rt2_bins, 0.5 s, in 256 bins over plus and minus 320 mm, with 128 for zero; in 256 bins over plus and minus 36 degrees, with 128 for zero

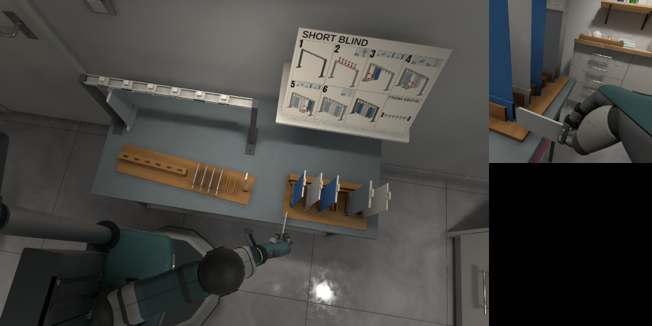R 491 274 60, 14 53 -84, 99 -6 13, 0, tips 16 41 124, 21 53 125, 4 52 125. Base. Camera 352 175 1316, -3 27 -96, 99 16 1

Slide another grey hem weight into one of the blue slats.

0 128 128 128 128 128 128 255 128 128 128 128 128 128 128 128 128 132 128 128
